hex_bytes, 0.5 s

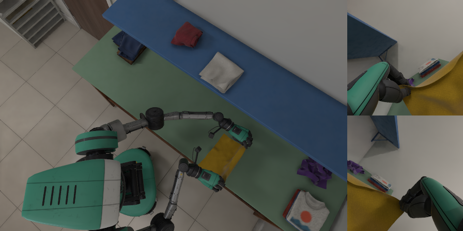R 241 1065 -51, 63 71 -32, 63 -71 -32, 0, tips 13 42 124, 20 48 125, 4 47 125, -13 47 121, -28 49 109. L 383 1079 133, 54 71 -45, -55 70 45, 0, tips 14 -41 125, 20 -50 125, 4 -50 127, -13 -47 122, -28 -49 109. Base. Camera 1219, 0 96 27, 100 0 0

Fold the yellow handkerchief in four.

7DB7BD95C800800800FFF8008008008008008008008008008008008008008008007FA83795D800800800FFF800800800800800800800800800800800800800800800800800800
